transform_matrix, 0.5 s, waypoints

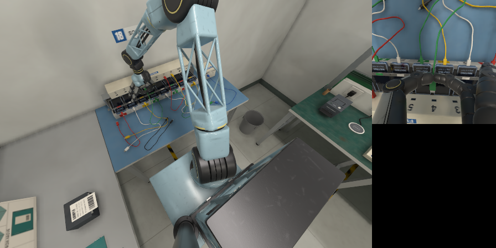R 726 -7 952, 4 -4 -100, 8 100 -3, 0, tips 0 -12 159, 30 114 166, 0 7 161, -30 111 167. Base. Camera -3 163 1631, 44 -31 -85, -57 -82 0
matrix: -0.996 0.080 0.036 0.726 0.079 0.996 -0.038 -0.007 -0.039 -0.035 -0.999 0.952; gripper: 0.000; thumb: 0.000 -0.012 0.159; index: 0.030 0.114 0.166; middle: 0.000 0.007 0.161; ring: -0.030 0.111 0.167
base: 0.000 0.000 0.000

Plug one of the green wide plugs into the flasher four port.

matrix: -0.997 0.069 0.046 0.747 0.067 0.997 -0.041 -0.005 -0.049 -0.038 -0.998 0.950; thumb: 0.000 -0.002 0.153; index: 0.030 0.113 0.166; middle: 0.000 -0.009 0.150; ring: -0.030 0.106 0.171
